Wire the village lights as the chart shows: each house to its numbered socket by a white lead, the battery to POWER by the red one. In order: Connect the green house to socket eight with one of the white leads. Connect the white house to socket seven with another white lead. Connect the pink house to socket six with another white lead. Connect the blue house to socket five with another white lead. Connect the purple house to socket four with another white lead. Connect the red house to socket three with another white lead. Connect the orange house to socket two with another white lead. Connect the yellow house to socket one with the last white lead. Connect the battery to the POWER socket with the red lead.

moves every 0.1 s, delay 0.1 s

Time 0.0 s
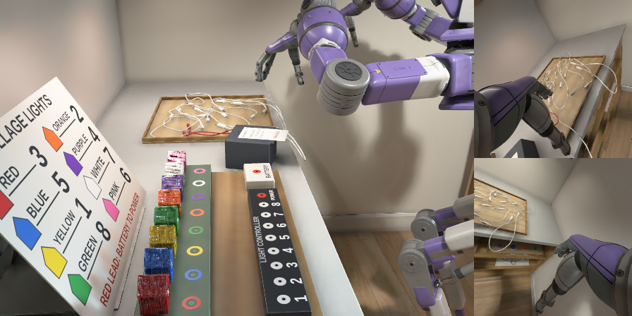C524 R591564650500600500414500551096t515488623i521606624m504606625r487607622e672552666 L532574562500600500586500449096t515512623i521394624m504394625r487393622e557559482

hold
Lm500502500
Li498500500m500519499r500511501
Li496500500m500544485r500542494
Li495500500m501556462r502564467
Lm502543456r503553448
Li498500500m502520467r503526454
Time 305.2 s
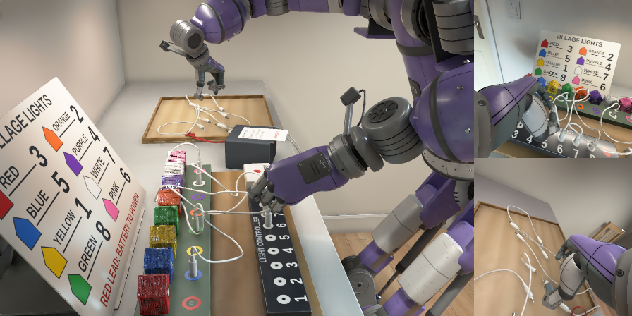C524 R479590575499600502560499580035t515512611i515581612m507543574r490541566e529520579 L513585407465575557586502551001t517465607i519445609m507455563r490457556e605517353

R500526506500503500500 L500514499
hold
hold
R501500500
hold
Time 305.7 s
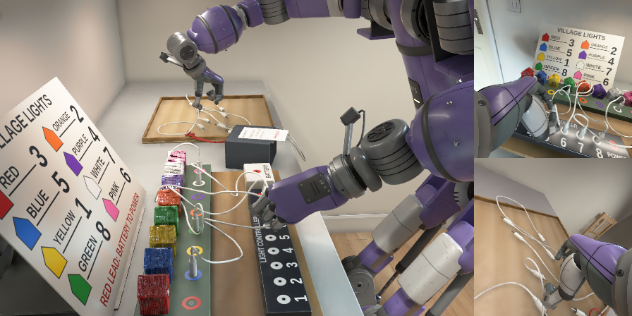C524 R479599580500600500567500574035t515512611i515581612m507543574r490541566e528525578 L513591407465574557586502551001t517465607i519445609m507455563r490457556e602519352

hold
hold
L500505500499500499500
L500510500
L500512500
L500511500
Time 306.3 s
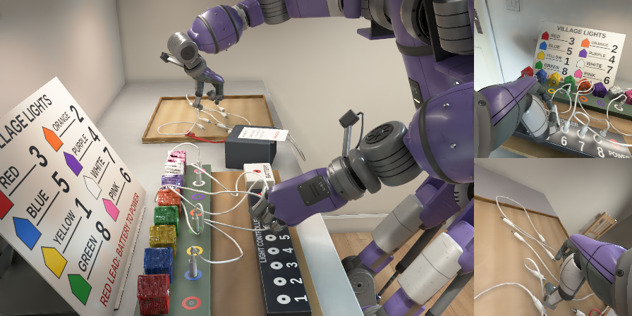C524 R479600580500600500567500574035t515512611i515581612m507543574r490541566e528525578 L513593407465575556586501551001t517465607i519445609m507455563r490457556e600519352

L500509500500500499500
L500507500
hold
hold
hold
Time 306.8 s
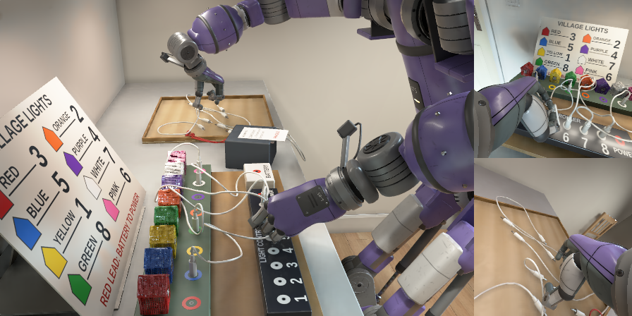C524 R479599580500600500567500574035t515512611i515581612m507543574r490541566e528525578 L513597407466576556586501551001t517465607i519444609m507455563r490457556e598521352

L500504500
L500506500
L501508500
L501507500
L501507499
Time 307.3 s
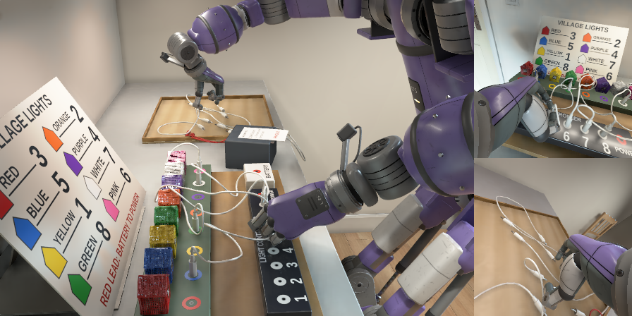C524 R479599580500600500567500574035t515512611i515581612m507543574r490541566e528525578 L513598407466575556586501551001t518465606i519444609m507455563r490457556e597521352

L501507499
L501507500
hold
L501505500
hold
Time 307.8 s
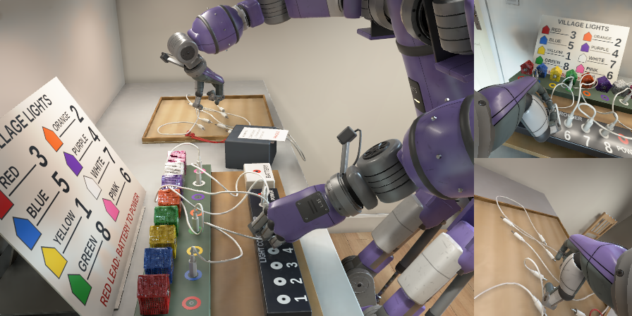C524 R479600580500600500567500574035t515512611i515581612m507543574r490541566e528525578 L513599407466576556586501551001t519466606i519445609m507455563r490457556e596521352

hold
hold
L501505500
L501506500
L502506500
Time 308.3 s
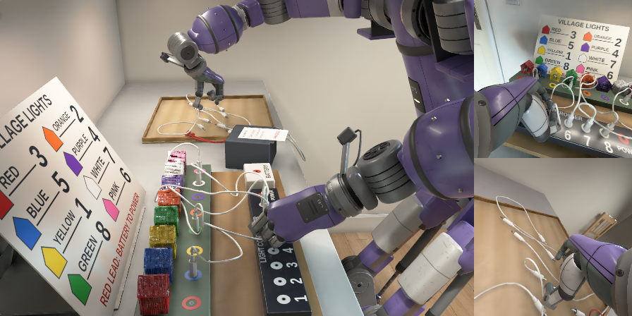C524 R479599580500600500567500575035t515512611i515581612m507543574r490541566e528525578 L513599407466575556586501551000t519465606i519445608m507455563r490457556e596521352

hold
L501506500
hold
hold
L501503500i505521485
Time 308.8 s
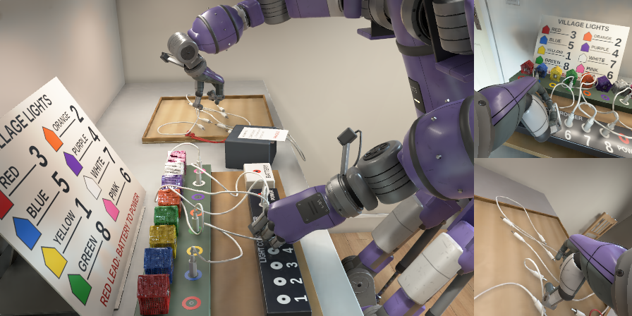C524 R479600580500600500567500574035t515512611i515581612m507543574r490541566e528525578 L513599407466575556586501551000t520465606i519445608m507455563r490457556e596521352

L500501500500500500500t500484492i503514490m500500502r500500502
L500500500t498497497i500500496m500501507r500501505
Lt498506501i499490499m500500508r500501505
L502496497t498507500i499488499m499501508r500503507
L503491494t498509501i498488501m499500505r500501505
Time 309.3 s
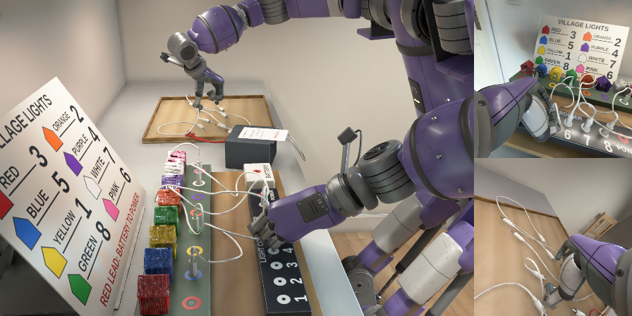C524 R479599580500600500567500574035t515512611i515581612m507543574r490541566e528525578 L513599407466576556586501551004t518467606i518440607m507456570r490458561e596521352

L504488493t499504500i499495500r500501504
L504489494t500501500i500500501r500500502
L503493497i500502500m500500501
hold
hold
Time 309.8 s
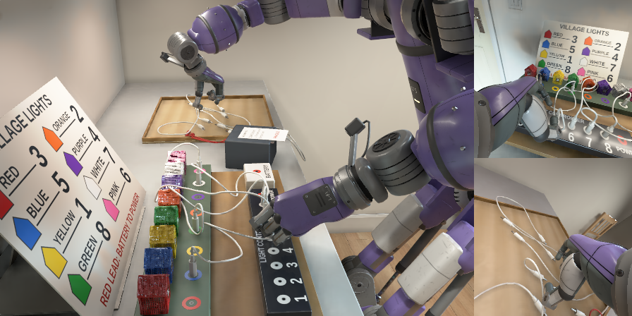C524 R479599580500600500567500574035t515512611i515581612m507543574r490541566e528525578 L515595404466576556586501551013t517473606i517433608m506456574r490460566e602519352

hold
L498503501t500499500
L497505503t500495498i501505498m500500499r500500499
L496507505t500499500i500502500m501500500r500500501
L497508506501499499500t500497499i500504499r500499500
L497508506t501490497i502509496m500500498r500499498
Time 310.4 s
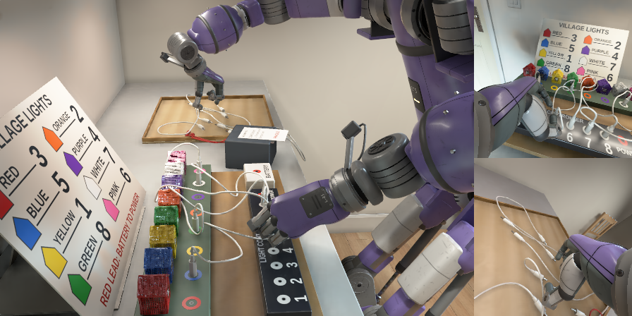C524 R479599580500600500567500574035t515512611i515581612m507543574r490541566e528525578 L514597405466575556586501551009t517470605i518436607m506457574r490460566e600520352

L497506504t500500501i500501500m500500501r500499500
L498504503t501495498i501506498m500500499r500500499
Lt500505502i499495503m500500502r500501502
Lt500504502r500501501
hold
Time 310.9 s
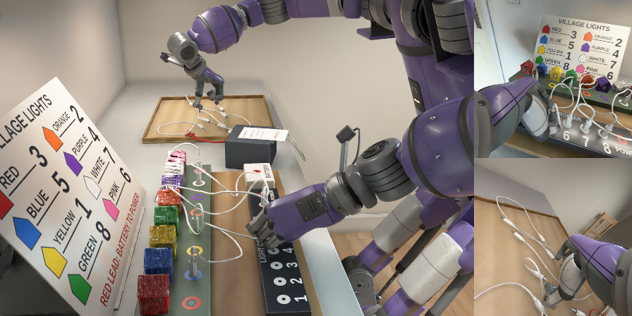C524 R479599580500600500567500575035t515512611i515581612m507543574r490541566e528525578 L513599407466575556586500552004t518468605i518440606m507457574r490460566e596521352

Lt500502501
Lt500499500
Lt500497499i500503500
Lt500495499i500505500
Lt500495500
Li501505500
Lt500503500i501505500
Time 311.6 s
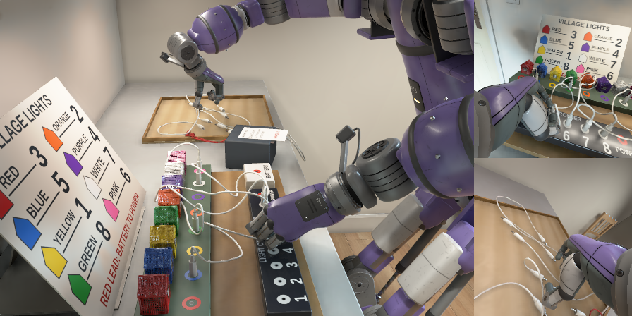C524 R479599580500600500567500574035t515512611i515581612m507543574r490541566e528525578 L513599407466575556586500552003t518467606i518440608m506457575r490460566e596521352

Li501505500
Lt500501499i500501499
L500500500t501491496i501507495m500500498r500500498
Lt502482492i503513491m500500497r500500497
Lt503478488i504518488
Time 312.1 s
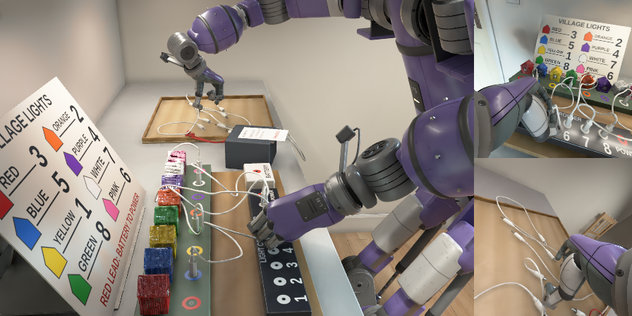C524 R479599580500600500567500574035t515512611i515581612m507543574r490541566e528525578 L513599407466575556586500552002t518468606i519445607m506457574r490460566e596521352

Lm500500497r500500497
Lt503479487i505519487m500500497r500500497
Lm500500497
Lm500500497r500500497
hold
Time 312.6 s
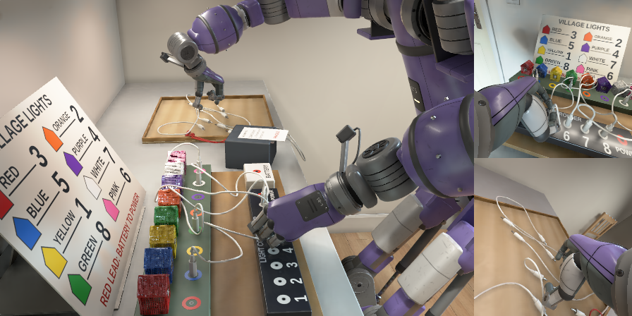C524 R479599580500600500567500574035t515512611i515581612m507543574r490541566e528525578 L513599407466575556586500552000t518466606i519444608m507456569r490460561e596521352

L500500500i505520486m500500497r500499497
L500498500
L500495500m500500497r500499498
L500495501
hold
L501501500t503477485i505521484m500499498r500499499
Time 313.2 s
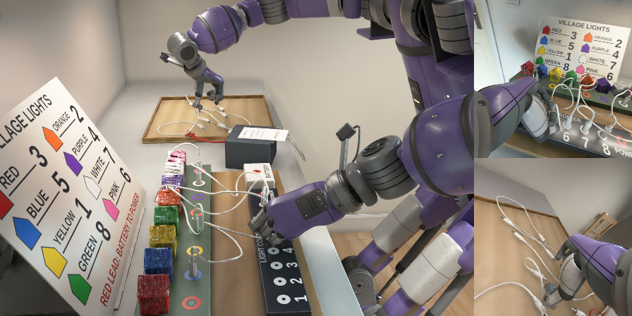C524 R479599580500600500567500575035t515512611i515581612m507543574r490541566e528525578 L513598407466575556586500552000t517466607i518445609m507456565r490459557e597521352

L501504500
L502506500
L502507500
L501508500
hold
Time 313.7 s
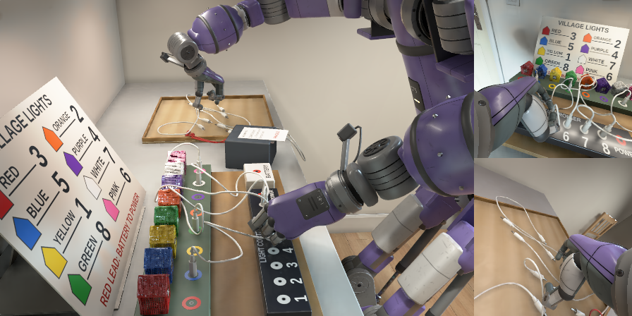C524 R479599580500600500567500574035t515512611i515581612m507543574r490541566e528525578 L513598407465575556586501552000t517465607i519444609m507455563r490458556e597521352

L501507499
hold
hold
L502506500
hold
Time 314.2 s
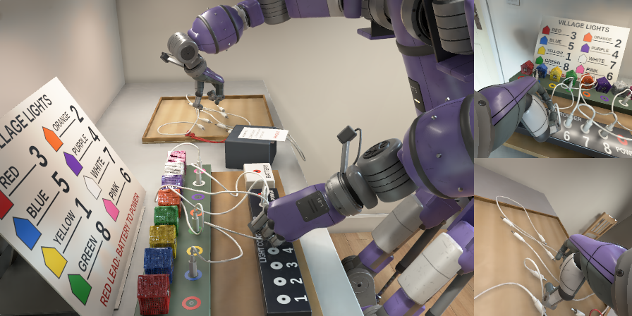C524 R479600580500600500567500574035t515512611i515581612m507543574r490541566e528525578 L513599407465575556586501552000t519465607i519444609m507455563r490458556e596521352

hold
hold
L501507500
hold
hold
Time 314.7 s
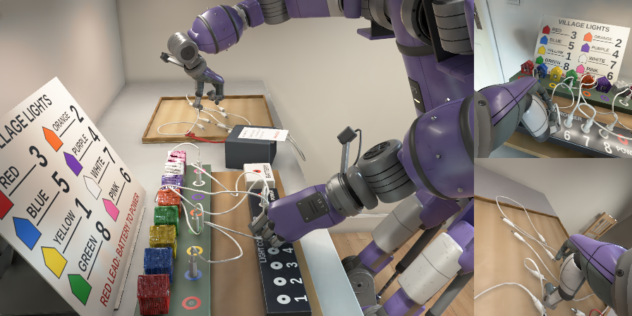C524 R479600580500600500567500574035t515512611i515581612m507543574r490541566e528525578 L513599407465575556586501552001t519465607i519444609m507455563r490458556e596521352

hold
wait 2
L502504500
L502502500500501499500
L501501500500505499500
L501501500500510500500
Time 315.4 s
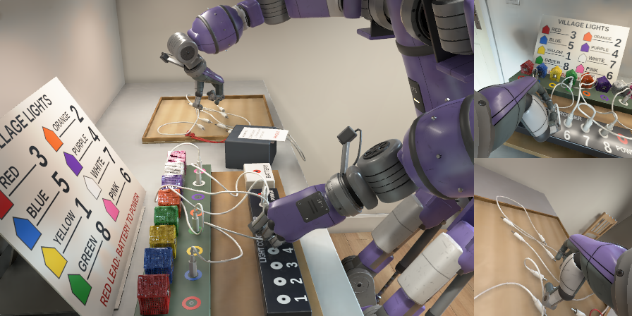C524 R479600580500600500567500574035t515512611i515581612m507543574r490541566e528525578 L513599407466575556586501551000t519465607i519444609m507455563r490458556e596521352

L501501500500513500500
L500501499500514500500
L500501500501515499500
L500501500501514499500
L500501500500512500500
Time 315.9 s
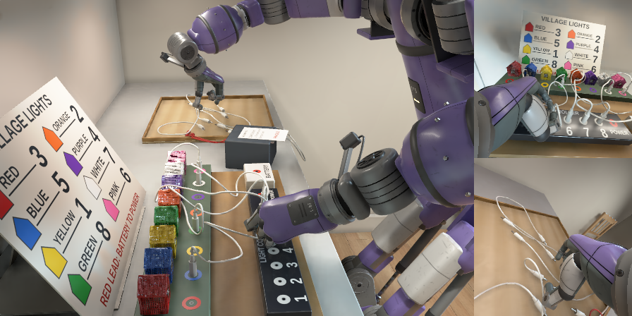C524 R479599580500600500567500574035t515512611i515581612m507543574r490541566e528525578 L513599407480575563596501529000t518465607i519444609m507455563r490458556e597520352

L500501500500510500500
L501501500500507500500
hold
hold
hold
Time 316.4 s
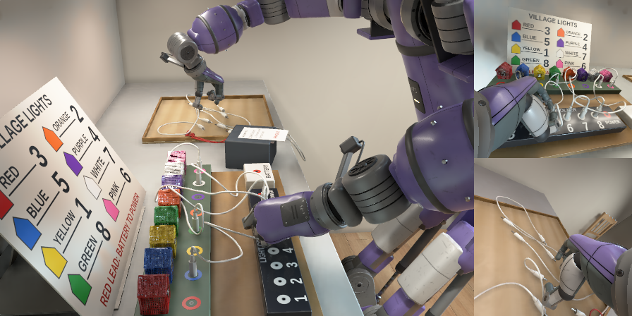C524 R479600580500600500567500574035t515512611i515581612m507543574r490541566e528525578 L514599407488575565599501517000t518465607i519444609m507455563r490458556e596520352

hold
L501500500
L501499500
L501497500
L501496500
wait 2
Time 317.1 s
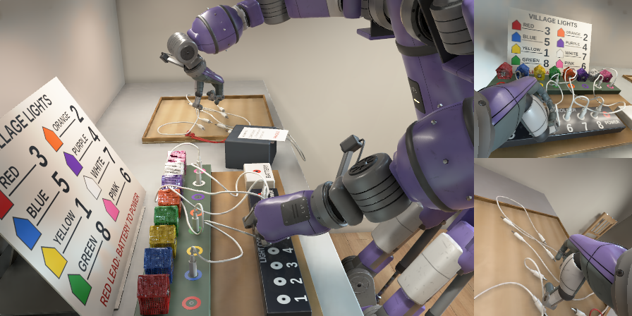C524 R479600580500600500567500575035t515512611i515581612m507543574r490541566e528525578 L514598407488575565599501517000t516464607i518444610m507455563r490458556e596519352

Lt504477485i505523482r500499500
hold
hold
hold
L500497500
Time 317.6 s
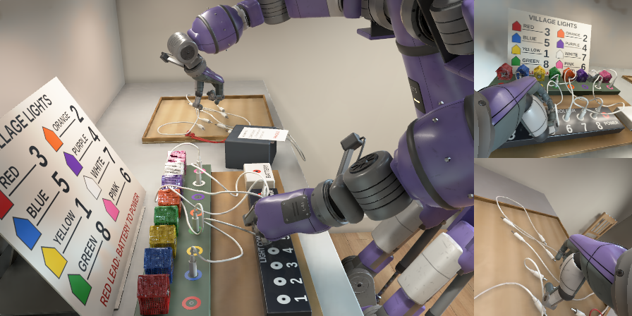C524 R479599580500600500567500574035t515512611i515581612m507543574r490541566e528525578 L514598407488575565599501517000t516464607i519444610m507455563r490457556e597519352

L500494500
L500492500
L500492500
L499495500500504499500
L499497499500508500500
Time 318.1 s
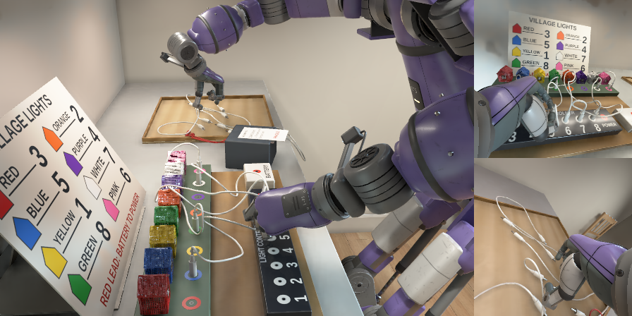C524 R479599580500600500567500574035t515512611i515581612m507543574r490541566e528525578 L514595407488575565598501517000t515464607i519444610m507455563r490457556e597516352

L499500500500510500500
L498499500500511500500
L500500501500512499500
L499500500500512500500t506482490i504520485m500499499r500500499
L499500500500511500500t505486493i503516489r500499498
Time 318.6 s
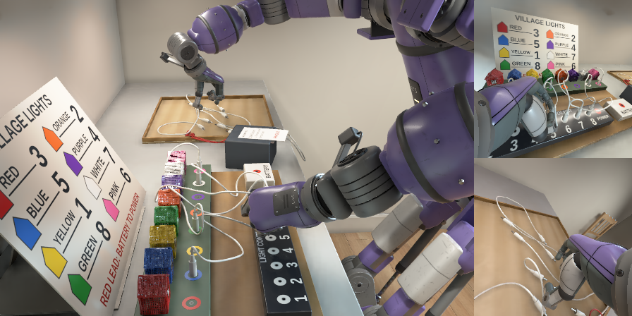C524 R479599580500600500567500574035t515512611i515581612m507543574r490541566e528525578 L514594407500575566600500500000t514463606i519444611m507455563r490457556e593515352

L500500500500510500500t505490495i502513491
L500500500500506500500r499500500
hold
L500500500
hold
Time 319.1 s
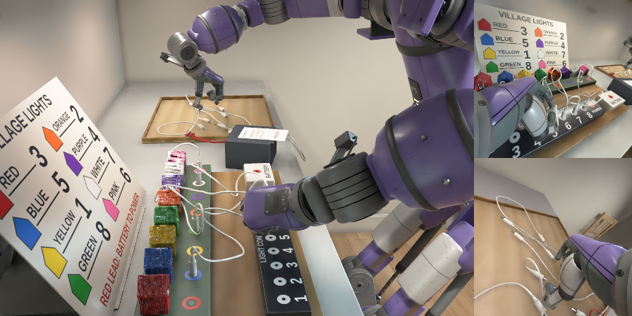C524 R479599580500600500567500575035t515512611i515581612m507543574r490541566e528525578 L514594407509575566599500486000t515464606i521444610m507454562r489457555e591518351

hold
L500500500502501495500t503488494i500514491m500500501
L499501499503501491500t503487494
L499505499502500492500t504487493i501515490
L500507500501499495500
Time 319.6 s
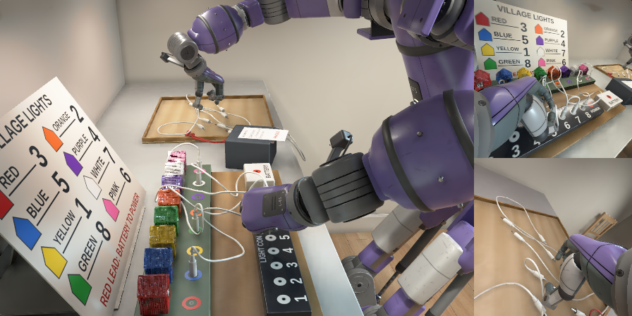C524 R479599580500600500567500574035t515512611i515581612m507543574r490541566e528525578 L514595407515572567599493486000t515464606i520444610m507454563r489457555e590520352

L500506500t504486492
L500505500
Lt504483491i504517488
Lt504481489i505519486
Lt504479488i505521485
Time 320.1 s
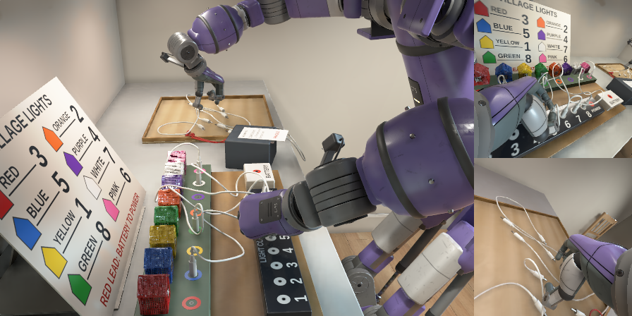C524 R479599580500600500567500574035t515512611i515581612m507543574r490541566e528525578 L514596407516571568599490486000t516465606i518444610m507454563r489457555e590522352

Lt504477486i505522483
hold
hold
L501501500
L501498500
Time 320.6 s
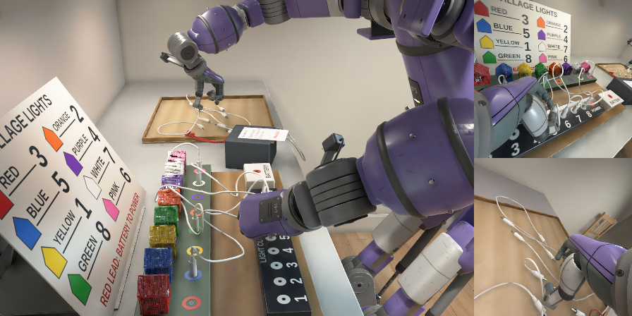C524 R479600580500600500567500574035t515512611i515581612m507543574r490541566e528525578 L514596407516572568599490486000t517465606i519444610m507454563r489457555e590522352

L500495500
L499493500
hold
hold
hold
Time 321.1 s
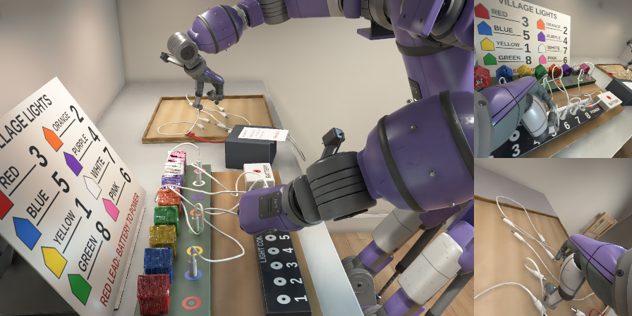C524 R479599580500600500567500575035t515512611i515581612m507543574r490541566e528525578 L514594407516572568599490486000t516464606i519444610m507454563r489457555e590520352

hold
hold
L501502501502501503500
L502504501503501505500
L501506500502500504500
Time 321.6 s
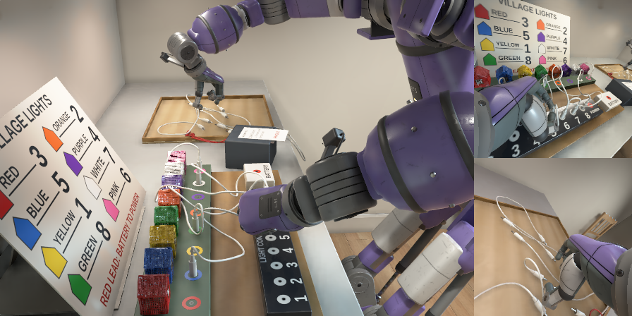C524 R479599580500600500567500574035t515512611i515581612m507543574r490541566e528525578 L514594407516571568599492486000t515464606i519444610m507454563r489457555e590520352

L500506500t505480488i505522483
L500505500t505484491i504518487m500500499
L500505500t504488494i503514490
Lt504486493i503516489
Lt504483491i504518487
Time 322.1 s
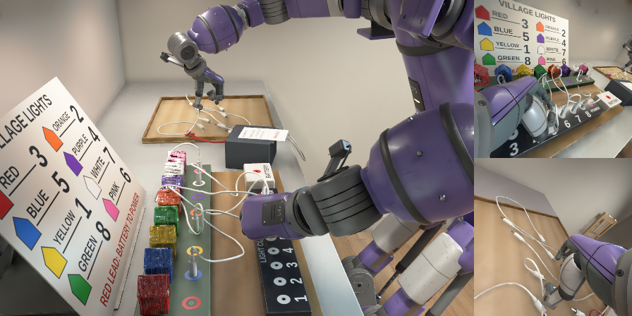C524 R479599580500600500567500574035t515512611i515581612m507543574r490541566e528525578 L514597408513570570599496486000t515464606i518444610m507454562r489457555e590522352

Lt504481489i504520485
Lt504479487i504521483m500500501
Lt505477486i505523482
L500501500
hold
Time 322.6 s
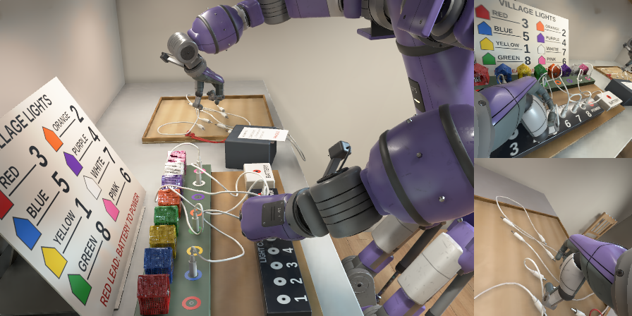C524 R479599580500600500567500574035t515512611i515581612m507543574r490541566e528525578 L514597408513570570599496486000t516464606i519444610m507454562r489457555e590522352

L500504500
L501506500
L501508500
L501507500
L501507499
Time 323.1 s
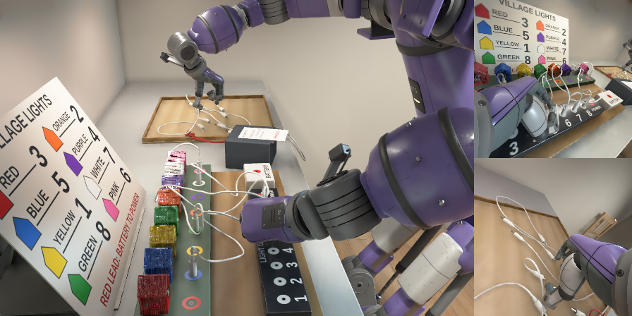C524 R479599580500600500567500574035t515512611i515581612m507543574r490541566e528525578 L514598408513570570599496486000t516464606i519444610m507454563r489457555e590523352

L502507499
L502507500
L502507500
hold
hold
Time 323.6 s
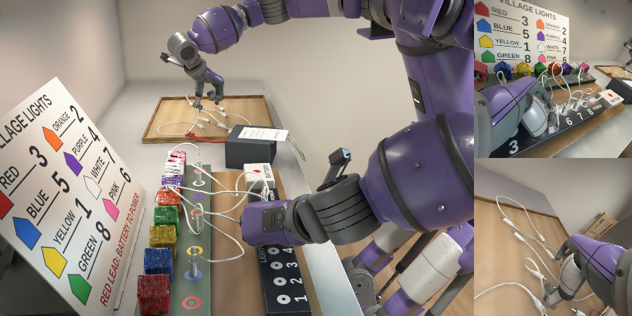C524 R479600580500600500567500574035t515512611i515581612m507543574r490541566e528525578 L514599408513570570599496485000t516464606i519444610m507454563r489457555e590524352

hold
Rt500506496i501494496 L501502500t504480487i504520484m500501501r501500501
Rt501511496i502489496 L500500500500500500500t503491495i502509491m500501505r501502505
Rt502511496i502489497 Lt502503499i499495496m500501508r501501507
Rt502510498i501494499 Lt502508502i499490498m499499507r500502509
R500499500t501501499i501495500 L500499500t502510502i499489499m500500504r500502507
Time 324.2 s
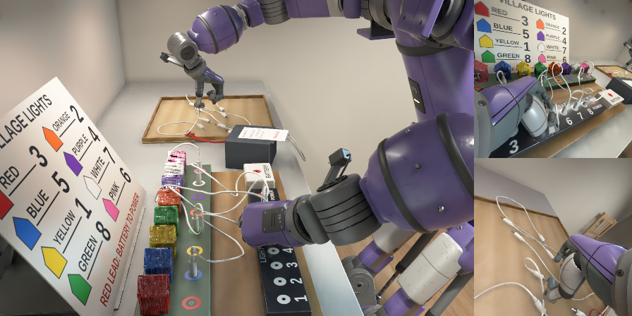C524 R479599580500600500567500575019t517522607i517571608m507543574r490541566e528525578 L514600408513571570599496485001t517465605i518442607m507456569r490458561e590524352

Rt500499500 Lt501509502m500500502
R502500500t499498500i500497500 L499497498t500503499i500498500m500500502
R506501501t500503500 L499495495m500501503
R508501502t500504500 L499493492i500501500
R509502502500501501500t500504499i501496498m500500499r500500499 L499491491t500497499i500501500
